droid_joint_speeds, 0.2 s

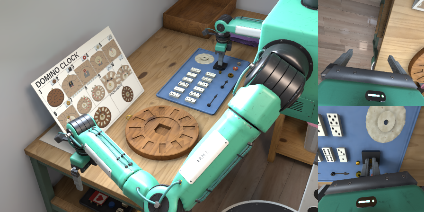R joints 8 44 -8 81 44 -86 -12, 499 -543 39, 0 0 -100, 20 -98 0, 8. L joints 26 42 -28 89 48 -95 20, 574 400 122, 0 0 -100, 0 -100 0, 110. Torso joints 776. Base. Camera -80 1058 1155, 39 -66 -64, -87 -49 -2

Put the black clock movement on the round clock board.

[-0.01, 0.01, 0.01, 0.05, 0.01, -0.04, 0.02, 1.00, 0.00, 0.00, 0.00, 0.00, 0.00, 0.00, 0.00, 0.00, 0.000, 0.000, 0.000, 0.00]
